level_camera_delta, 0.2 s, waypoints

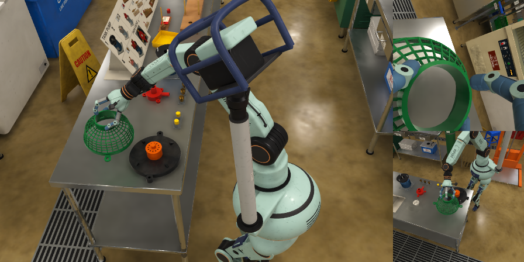R -447 1115 1174, -77 63 -13, -45 -39 80, 75, tips 0 -59 146, 21 12 142, -43 33 146. Base. Camera 2169, -4 72 69, 100 5 0

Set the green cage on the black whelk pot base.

R558491488499509499485t500520498i500500500m516473496 B500500500
